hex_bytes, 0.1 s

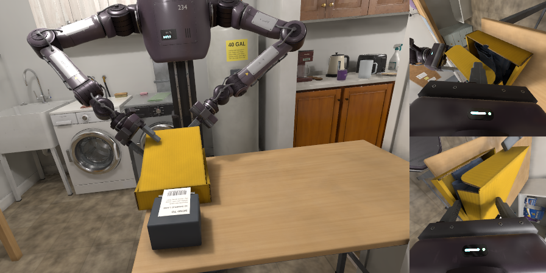R -226 312 771, 70 71 -10, 68 -70 -22, 83. L -93 298 857, -71 58 -39, 66 74 -10, 0. Base. Camera 436, -3 35 94, 100 8 0

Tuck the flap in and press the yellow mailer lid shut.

7E87EA7DA8008008003F3800800800800800800FF2800800800
